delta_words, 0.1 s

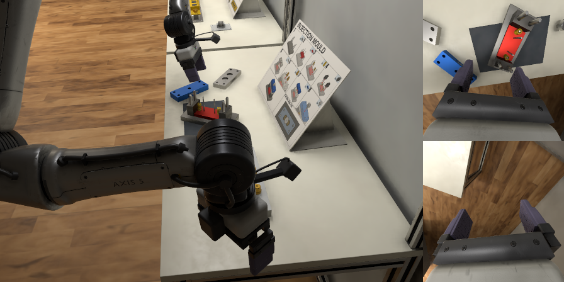R 19 463 349, 9 100 3, 63 -3 -77, 94. L -75 579 1142, 28 96 -7, -23 0 -97, 74. Base. Camera 738, -3 61 79, 100 4 0

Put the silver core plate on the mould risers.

R right 0 tipaway 0 L right 15 up 3 away 29 ccw 10 B500500500
